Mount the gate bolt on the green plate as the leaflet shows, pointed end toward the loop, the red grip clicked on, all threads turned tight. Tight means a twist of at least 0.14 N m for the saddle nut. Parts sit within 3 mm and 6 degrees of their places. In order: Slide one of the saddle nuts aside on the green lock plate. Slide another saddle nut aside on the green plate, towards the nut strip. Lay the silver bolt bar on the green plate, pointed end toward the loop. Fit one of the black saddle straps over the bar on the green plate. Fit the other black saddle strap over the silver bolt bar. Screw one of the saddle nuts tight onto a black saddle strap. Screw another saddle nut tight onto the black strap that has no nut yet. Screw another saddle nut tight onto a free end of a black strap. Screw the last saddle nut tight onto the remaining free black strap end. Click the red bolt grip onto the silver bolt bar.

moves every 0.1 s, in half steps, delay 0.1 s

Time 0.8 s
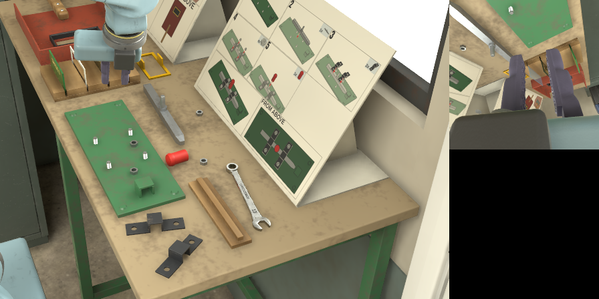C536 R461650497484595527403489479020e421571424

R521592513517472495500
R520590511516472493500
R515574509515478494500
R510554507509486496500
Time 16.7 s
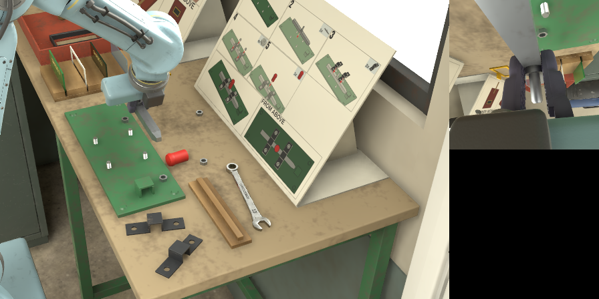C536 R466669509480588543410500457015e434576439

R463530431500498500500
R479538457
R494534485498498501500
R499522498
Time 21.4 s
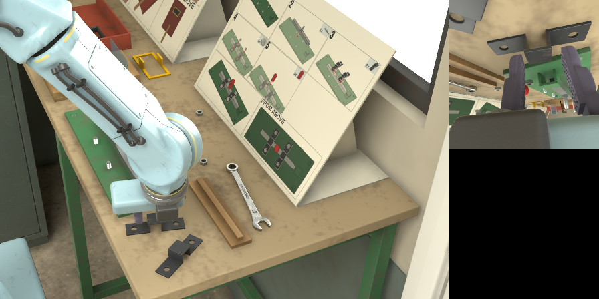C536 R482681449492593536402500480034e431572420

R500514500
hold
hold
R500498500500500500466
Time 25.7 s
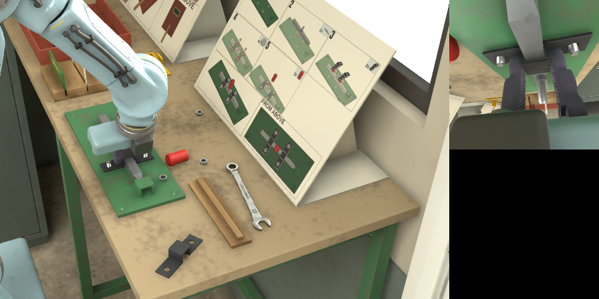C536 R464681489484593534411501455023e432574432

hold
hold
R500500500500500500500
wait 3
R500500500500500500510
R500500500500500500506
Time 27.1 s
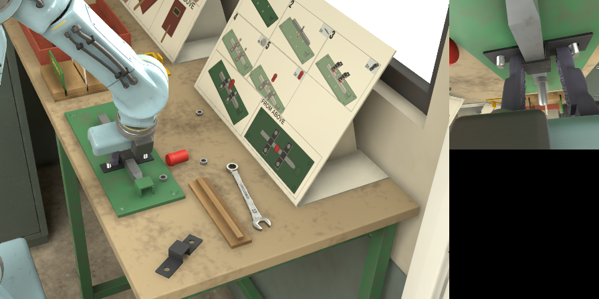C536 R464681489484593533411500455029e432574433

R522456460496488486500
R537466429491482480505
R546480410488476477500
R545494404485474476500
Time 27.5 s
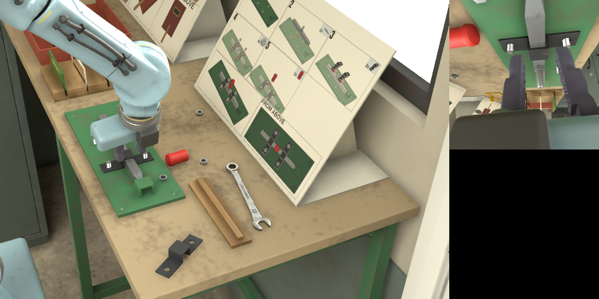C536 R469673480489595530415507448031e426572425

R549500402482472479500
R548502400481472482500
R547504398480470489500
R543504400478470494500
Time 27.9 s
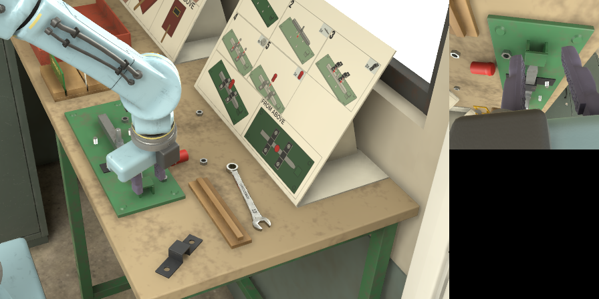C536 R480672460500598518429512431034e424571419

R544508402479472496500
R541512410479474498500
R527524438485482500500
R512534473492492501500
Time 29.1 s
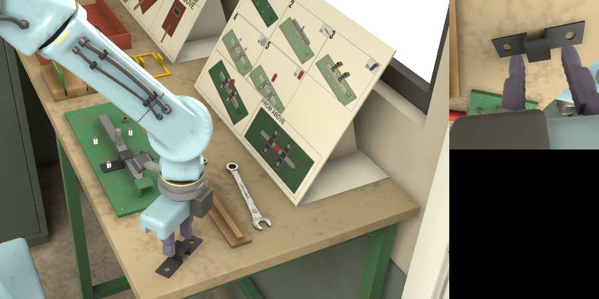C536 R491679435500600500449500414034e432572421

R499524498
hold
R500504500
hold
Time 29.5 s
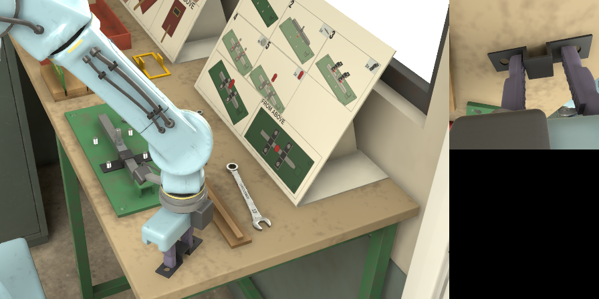C536 R491684435500600500449500414034e436573423

R500500500500498500466
hold
hold
hold
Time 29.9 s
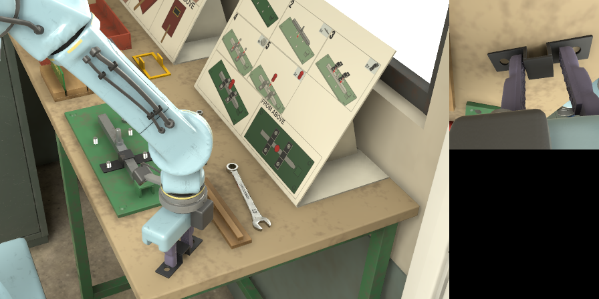C536 R491684435500600500450500413027e436573423

hold
hold
hold
hold
R500476500
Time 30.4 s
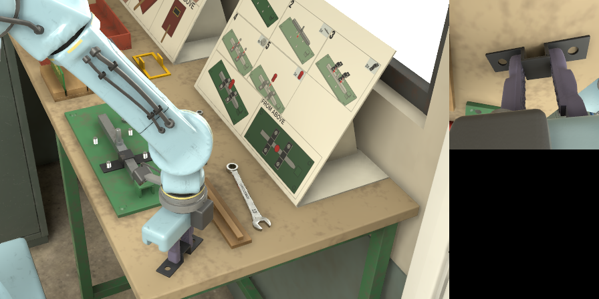C536 R491684435500600500450500413023e436573423

R498448501
R497420503501502497500
R496406511503504497500
R490400526506506493500
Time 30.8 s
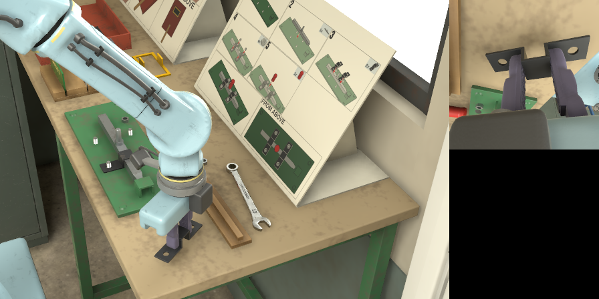C536 R491674435501600501449501414023e428572419

R481410546510510489500
R473430569519514483500
R466452587525518478500
R461472596526522480500
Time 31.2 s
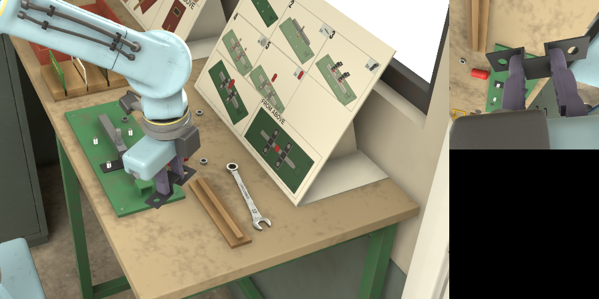C536 R487654445510599509444512418023e414570411

R459486601525522482500
R455496603519522489500
R454500599513522499500
R454502599506522508500
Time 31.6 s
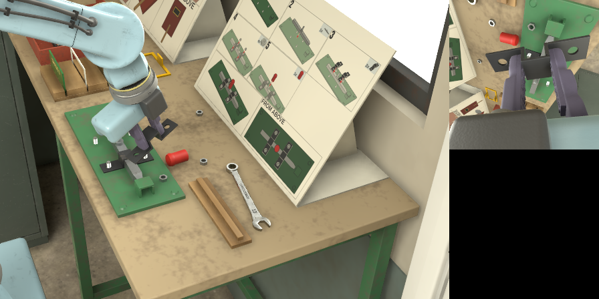C536 R477650466525594522434533433023e406570408

R453506597496522517500
R452510595488522523500
R451518592483520527500
R452536584482520528500
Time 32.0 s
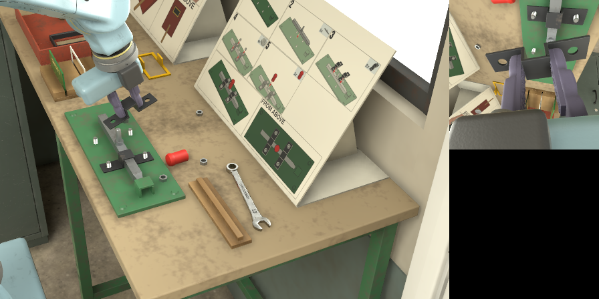C536 R467651487518597516420524444023e414570417

R460558574483518525500
R471580554488512518500
R483590531493508510500
R492574512497504503500
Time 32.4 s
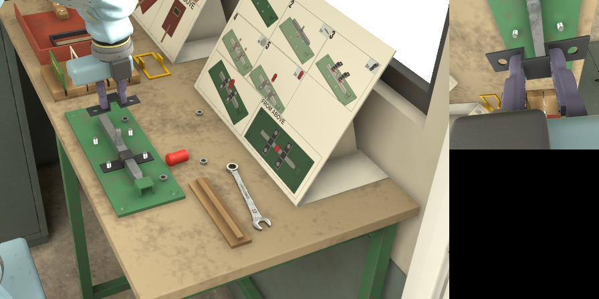C536 R458663502502600501411502454023e429574435

R499554503
R501528497
hold
hold
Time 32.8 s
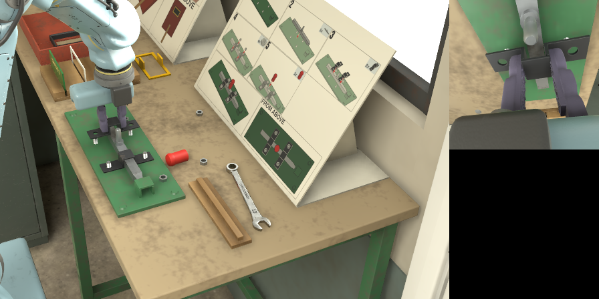C536 R457676504500600500411500455023e433577441

R500498500
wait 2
R499502503
R498504505
R496506506498500501500
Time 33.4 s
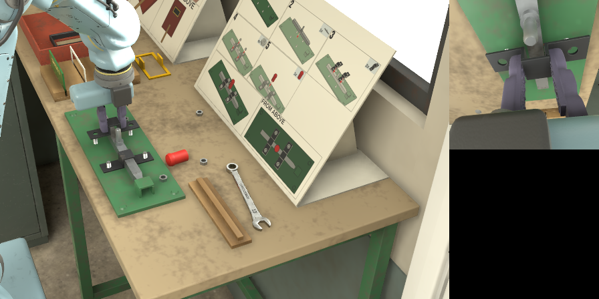C536 R457676504500600500411500455023e433577441

R496508506497502499500
R497510508
R498510505
R501510502
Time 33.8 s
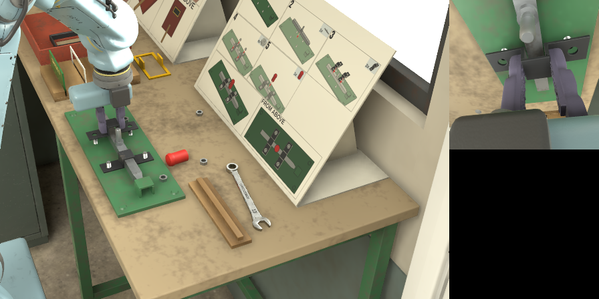C536 R456677505501600499410500456023e434578444

R500510500
R500510500
R500510500
R500512500
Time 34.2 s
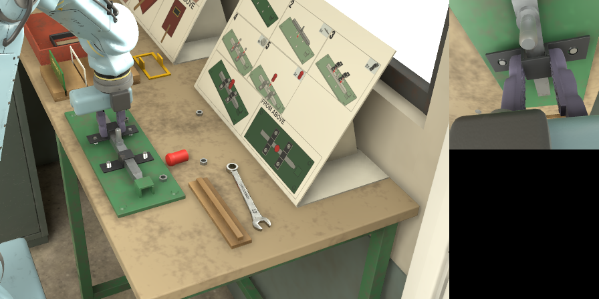C536 R456680506501600499410500456023e435578445

R500512500
R500508500
hold
hold
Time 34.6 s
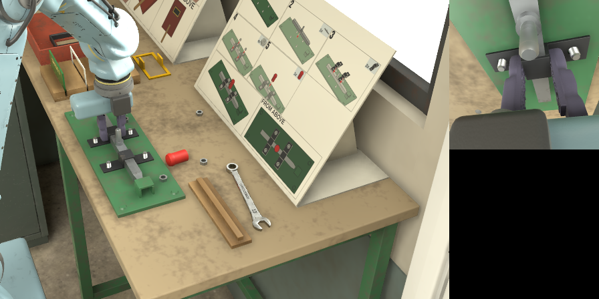C536 R456682506501600499410500456023e436579446

R500502500500500500510
R500502500500500500506
hold
hold
hold
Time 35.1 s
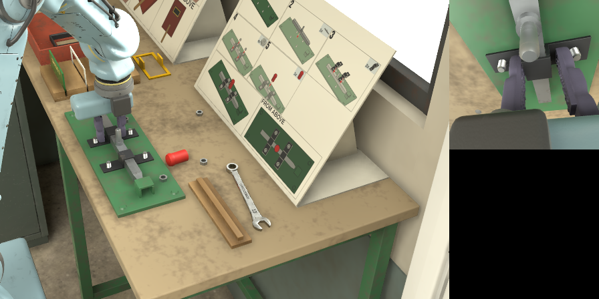C536 R456682506501600499410500456029e436579446

hold
R500476500
R502452499500498500500
R504440494501486497500
R509440492501474497492
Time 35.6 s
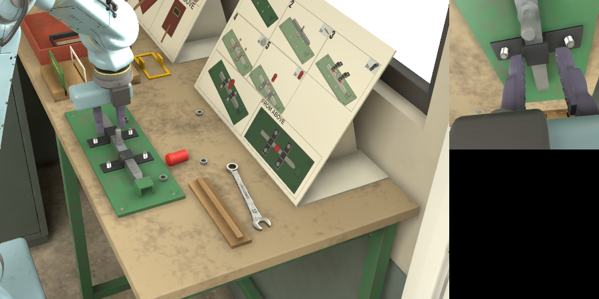C536 R456675505501600499411500454029e434578444

R511454486503464497500
R514468483503454497500
R517476475504438494500
R522484471505424491500
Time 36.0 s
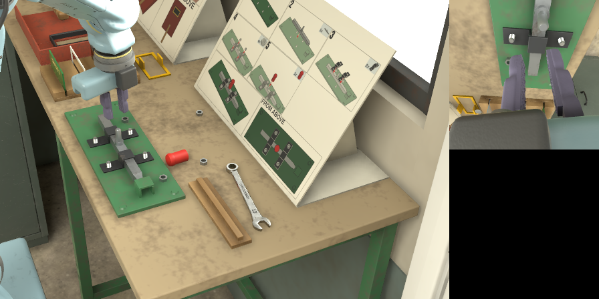C536 R459666502503600502430504429021e430575436

R525492467504416489500
R524496465501412488500
R523498464498412490500
R522498466496416491500
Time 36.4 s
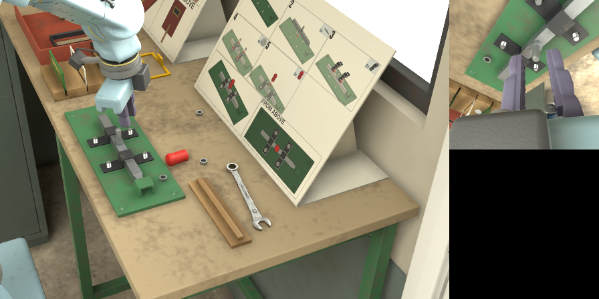C536 R464664495507599509486510401021e427573429

R522500466494416492500
R520500467492418492500
R520502467490418493500
R520502465489418496500
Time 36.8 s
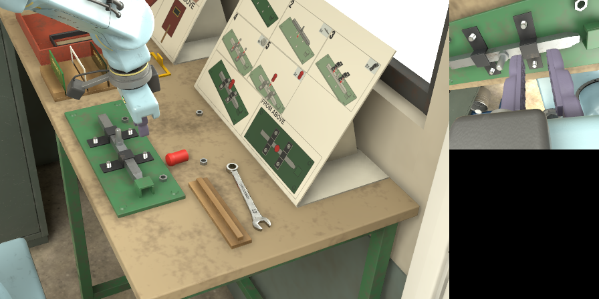C536 R469664488507599509547505412021e426572425

R520502465488420499500
R521506464489418500500
R520512467490424502500
R516516471490432502500
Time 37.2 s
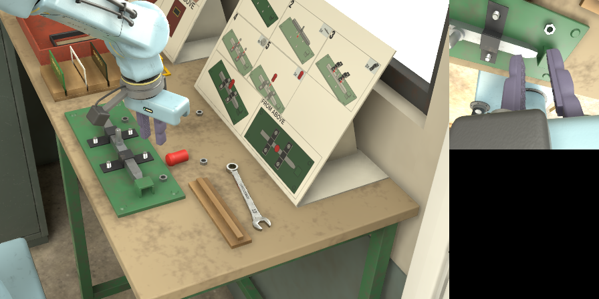C536 R474665480503600505589500455021e428572423

R512524477492444501500
R512534482495456502500
R508540488496470502500
R504542494498484501500
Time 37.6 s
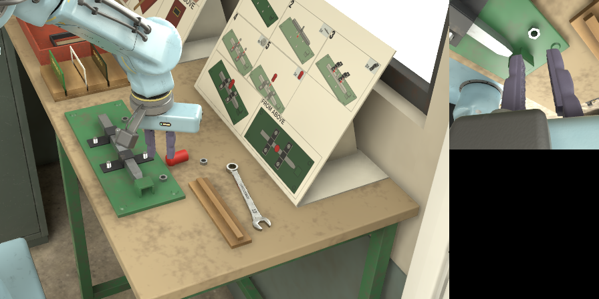C536 R477671476500600500600500492021e432573424

R499532498500494500500
R499516498
R500504500
hold
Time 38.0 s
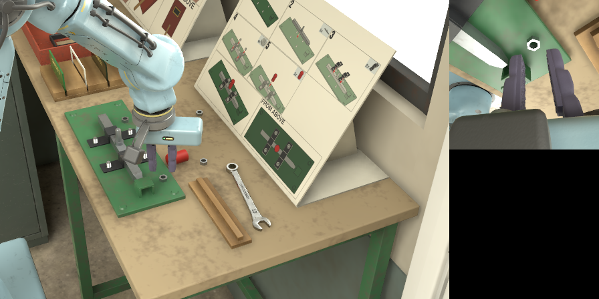C536 R477677475500600500600500497021e437574426

hold
hold
R501514502500502500500
R503528503500504500500
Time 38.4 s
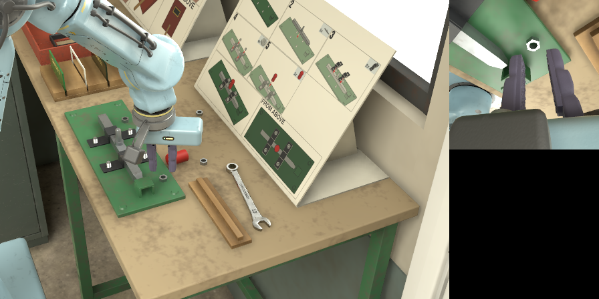C536 R477677475500600500600500496021e437574426

R503530503500504500500
R502524499
R500516500
hold
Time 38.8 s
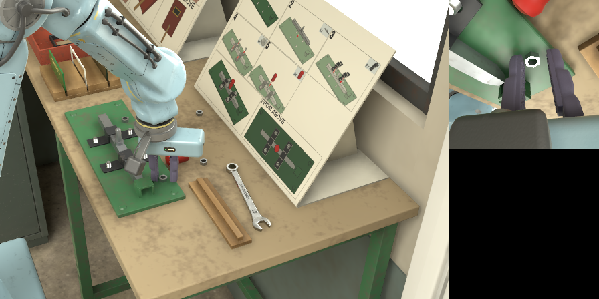C536 R477683475500600500600500494021e441576428

R500502500
R500502500500500500479
hold
hold
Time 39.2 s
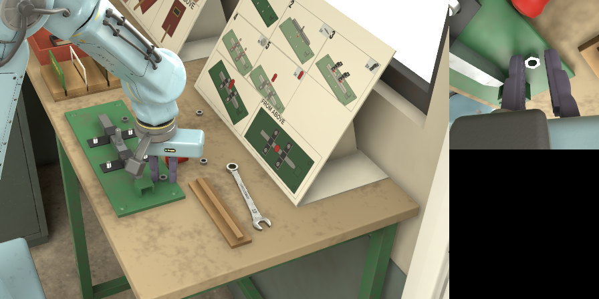C536 R477683475500600500600500494014e441576428

hold
hold
hold
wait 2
R499482503500494500500
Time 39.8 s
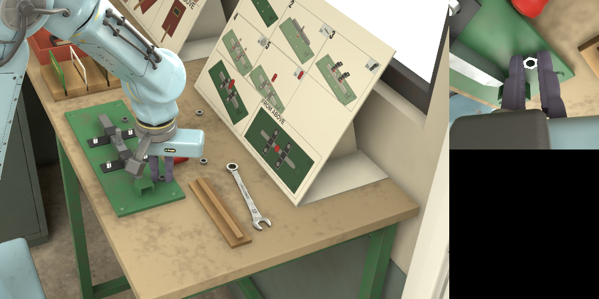C536 R477683475500600500600500494012e441576428

R497466508500486500500
R490464517500470500500
R484474529500450500500
R479484536500430500500
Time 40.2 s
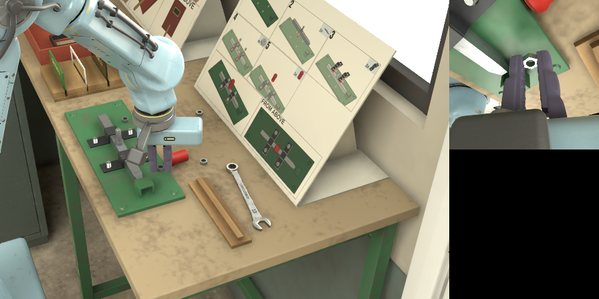C536 R476677477500600500600500506012e438575427

R475488542500418500500
R477492543500420500500
R477498538500428500500
R485510526500448500500
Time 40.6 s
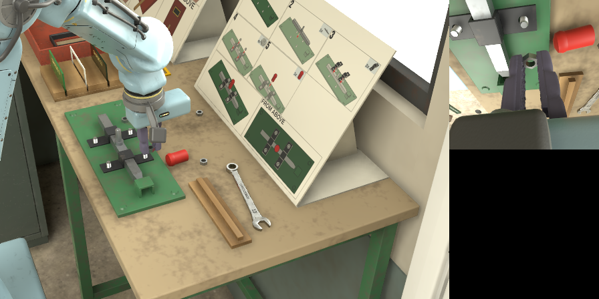C536 R471675486500600500581500559012e439575428

R491518515500470500500
R496514506500488500500
hold
hold
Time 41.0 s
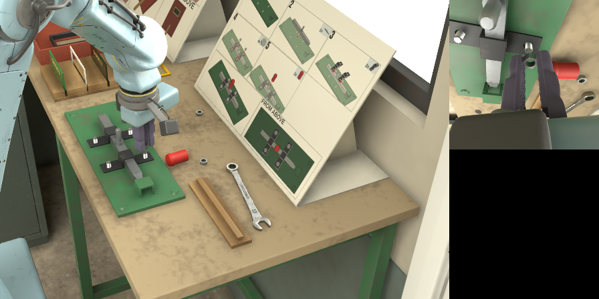C536 R469677490500600500562500578012e442576430

R500500500
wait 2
R500504500
R500508500
R499510498
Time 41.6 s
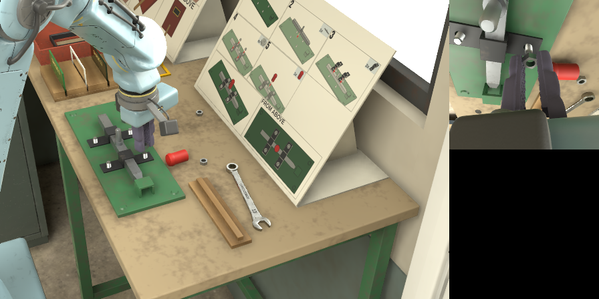C536 R469677490500600500562500578012e442576431

R501510497
R502512499
R500512500
R500510500
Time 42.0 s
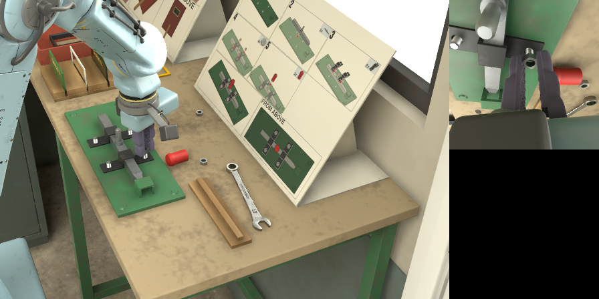C536 R469680489500600500562500578012e443577431

R500506500
hold
hold
R498502501503532501500
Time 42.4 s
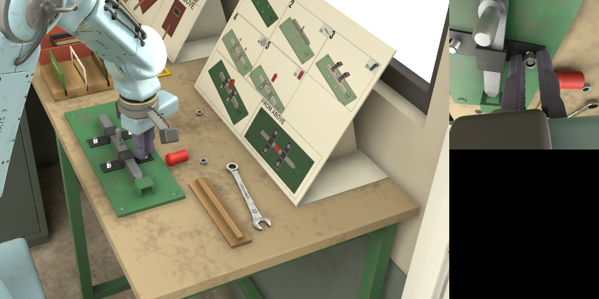C536 R469681489500600500562500578012e444577432

R499502503503566501500
R497502503500588500500
R498502505500600500500
R500502504501604502500
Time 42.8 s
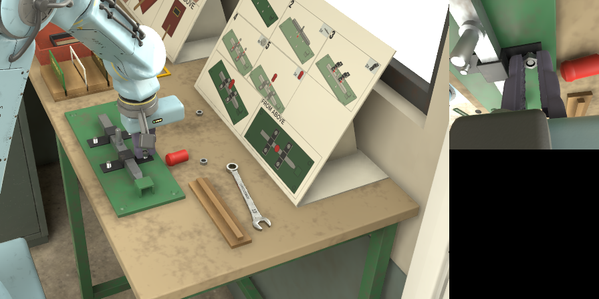C536 R468681490500600500592500538012e442577433

R500502504501604502500
R502502504501606502500
R502502504501606502500
R503502503501606502500
